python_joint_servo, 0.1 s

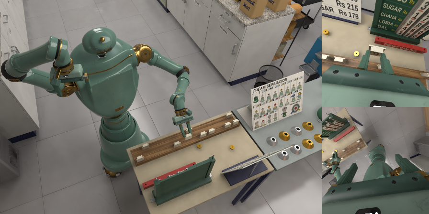R joints 170 33 -117 82 -100 153 -173, 338 -221 633, 5 -1 -100, -43 -90 -1, 110. L joints 35 49 -38 118 52 -80 62, 542 246 161, 71 -13 -70, -18 -98 0, 31. Torso joints 350. Base. Camera 1067 -273 1364, -51 33 -79, 54 84 0
right.servo_j([2.973, 0.579, -2.050, 1.434, -1.751, 2.673, -3.017])
right.gripper.move(0.110)
left.servo_j([0.617, 0.851, -0.669, 2.064, 0.912, -1.402, 1.090])
left.gripper.move(0.031)
torso.move(0.350)
base.move(0.000, 0.000, 0.000)

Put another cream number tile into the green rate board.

right.servo_j([2.972, 0.580, -2.050, 1.434, -1.751, 2.673, -3.017])
left.servo_j([0.775, 0.671, -0.720, 1.995, 0.957, -1.600, 1.159])
left.gripper.move(0.020)
